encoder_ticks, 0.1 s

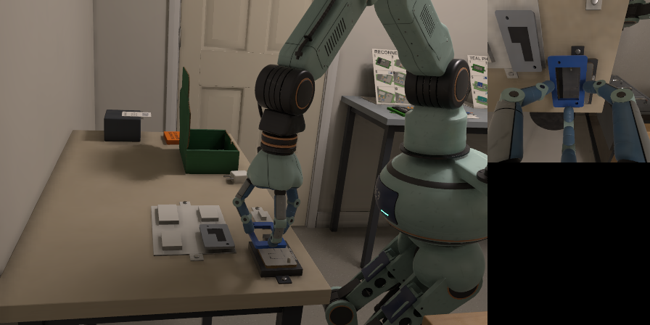R joints -41 39 89 -9 45 -111, 400 371 61, 1 1 -100, -93 37 -1, 50, tips 0 -34 147, 29 18 146, -28 16 146. Torso joints 249. Camera 519 1129 439, -8 -95 -32, -100 6 8
1578,2487,3061,1949,2562,782,50,0,-34,147,29,18,146,-28,16,146,249

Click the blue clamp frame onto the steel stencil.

1557,2492,3073,1949,2549,804,36,0,-26,144,18,10,143,-19,11,143,249
